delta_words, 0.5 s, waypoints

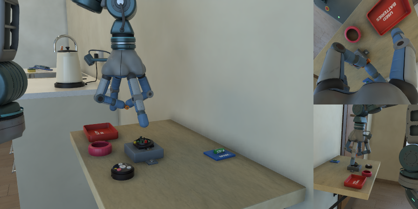R -80 157 639, 1 100 1, 88 -1 48, 2, tips 0 -11 127, 96 0 156, 0 10 127, -108 0 151. Base. Camera 250, 0 21 98, 100 0 0

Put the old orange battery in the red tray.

R left 74 down 43 away 76 ccw 4 close 2t500503498i507500497m500496497r496500496 B500500500
